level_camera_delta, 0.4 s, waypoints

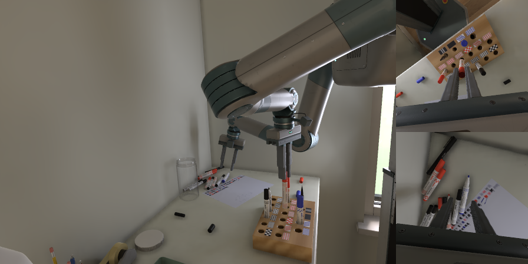R 119 459 1224, -23 97 8, 91 24 -33, 46. L 272 336 779, 0 100 -1, -80 0 -60, 16. Base. Camera 530, -2 21 98, 100 8 0

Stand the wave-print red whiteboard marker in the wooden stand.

R500500507500504498501 L500505500500500500494 B500500500
